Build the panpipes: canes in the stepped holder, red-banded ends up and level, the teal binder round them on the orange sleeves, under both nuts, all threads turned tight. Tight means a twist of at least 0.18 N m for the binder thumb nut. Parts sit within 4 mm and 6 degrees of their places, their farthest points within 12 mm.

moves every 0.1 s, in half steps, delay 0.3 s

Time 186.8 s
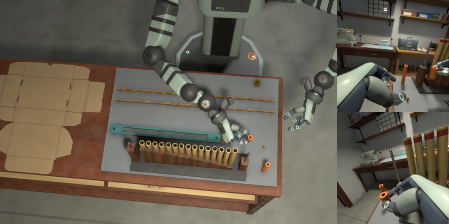C570 R549876353589542483482499402004t513527604i513549605m505537554r491535548e464867438 L593878368420554475477510597019t513483604i513438605m505463562r491466555e644802440

R382446508498516502500
R382450508500518502500e436452540
R382450508500520502500
R382450508500520502500
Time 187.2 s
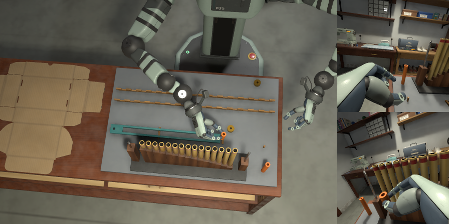C570 R523864353586543473471498404003t513527604i513549605m505538553r491536547e445857444 L593878368420554475477510597019t513483604i513438605m505463562r491466555e644802440

R382450506500522502500
R383452504500524502500e462460543
R383456502500526500500
R382460498500528498500i500497499
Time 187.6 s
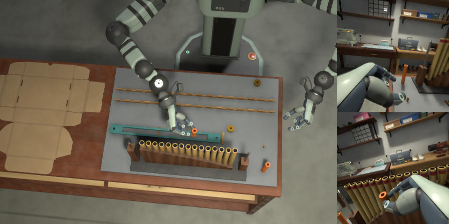C570 R497853355581544460457497410003t513527604i513548605m505538553r491536547e432847454 L593878368420554475477510597019t513483604i513438605m505463562r491466555e644802440

R381464491500530498500t499495502i499506502m500499509r500498509
R383468483500530498500t499498502i499503502
R398478479501528496500t500500502i500501502r500499507
R419488475501526494500t500503501i500498501e507498487
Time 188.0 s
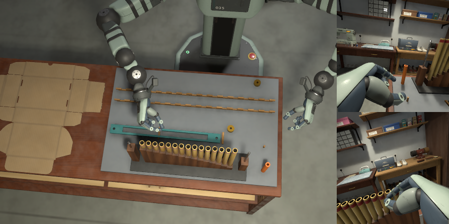C570 R470843354571544445440497420000t513532602i514544603m505538553r491536547e425839463 L593878368420554475477510597019t513483604i513438605m505463562r491466555e644802440

R452504474501518496500t500505500i500496500e508508483
R480514477t500506500i500496500e510510482
R496508489t500504499
Rt501508497i502492497m500500498r500500498
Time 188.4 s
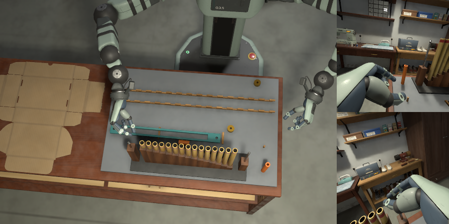C570 R447838349560542431424500434000t513531605i514546606m505537562r491534555e424836464 L593878368420554475477510597019t513483604i513438605m505463562r491466555e644802440

Rt501510496i502489496m500500497
R501498504500498502500t501506498i501494498r500500498
R506502509499490506500t500497501i499503501m500500499
R510506519499482512500t500481502i498519502m500500502r500500501
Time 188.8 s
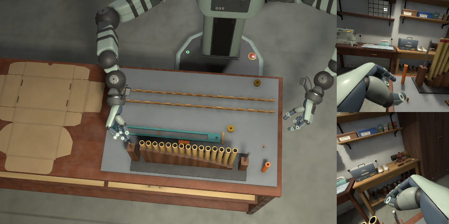C570 R444840346558542430422501437000t513535604i514544606m505537562r491534555e425838462 L593878368420554475477510597019t513483604i513438605m505463562r491466555e644802440

R518512530499470522500t501474501i499527501m500500503r500500502
R525514538498460530500t500474499i499525499
R530520541495454532500
R533526540495452532500i500509497
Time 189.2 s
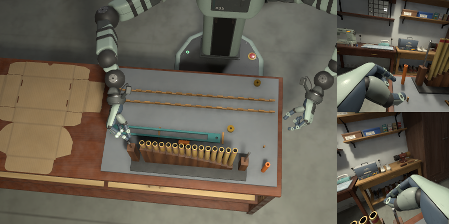C570 R446841348560545434427497432000t513531605i513548607m505537560r491534553e424837463 L593878368420554475477510597019t513483604i513438605m505463562r491466555e644802440

R535530536495452532500
R539534531493452531500t500498500
R544540526494452529500
R547542518492452529500e512506472
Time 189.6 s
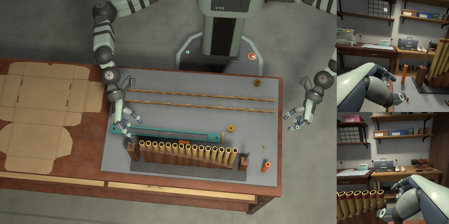C570 R452847356567558454456481412035t513506604i513572606m505537562r491534555e422837468 L593878369420554475477510597019t513483604i513438605m505463562r491466555e644802440

R549542512489452530500e518508463
R549546508489452530500
R552548505489452530500
R553546501489452530500
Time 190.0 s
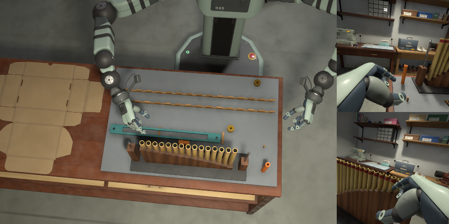C570 R461856362565572475496470405039t512504604i513574605m505537562r491534555e423837466 L593878368420554475477510597019t513483604i513438605m505463562r491466555e644802440

R551548501489452530500
R551548499488452530500
R549548498488452530500
R547548498488452530500
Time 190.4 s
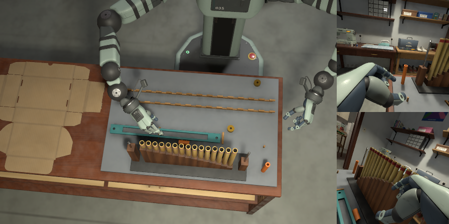C570 R472867363553584491537467413039t512504604i513574605m505537562r491534555e428836456 L593878368420554475477510597019t513483604i513438605m505463562r491466555e644802440

R546548495488454530500
R544548493488454530500
R542548493487452532500
R539550492489454532500
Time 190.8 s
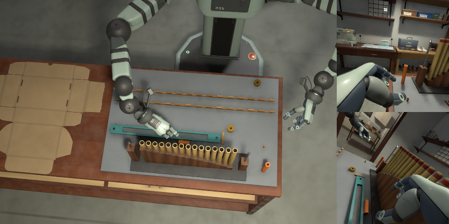C570 R482878363534594499572473437039t512504604i513574605m505537562r491534555e439832444 L593878368420554475477510597019t513483604i513438605m505463562r491466555e644802440

R531552490490460529500
R524552491491466525500
R513546497495480515500
R504538503499494506500e533528489
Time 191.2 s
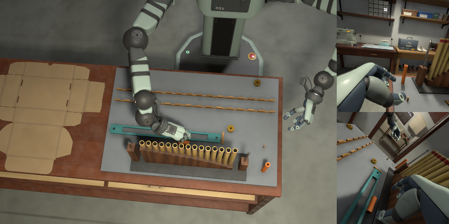C570 R491890360512599499594489469039t512504604i513574605m505537562r491534555e456828432 L593878368420554475477510597019t513483604i513438605m505463562r491466555e644802440

R497524505
hold
hold
hold
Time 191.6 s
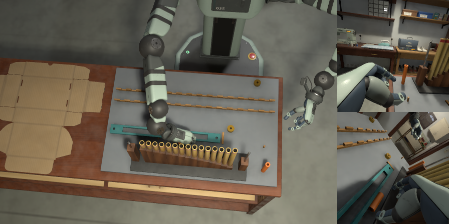C570 R494900358500600496599500485039t512504604i513574605m505537562r491534555e468831427 L593878368420554475477510597019t513483604i513438605m505463562r491466555e644802440

hold
hold
R501500506
hold
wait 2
